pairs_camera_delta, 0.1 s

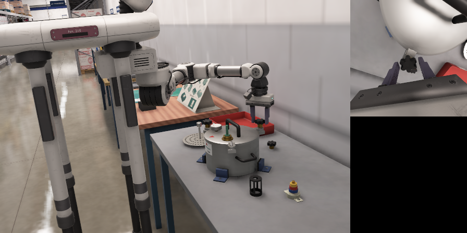R 374 18 1470, 9 95 29, -81 -11 58, 51. Base. Camera 660, -9 -95 -29

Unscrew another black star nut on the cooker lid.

position x=+0 y=+0 z=+0 rotation rx=+2.5 ry=+27.6 rz=+8.4 | base forward=+0 left=+0 turn_left=+0.0
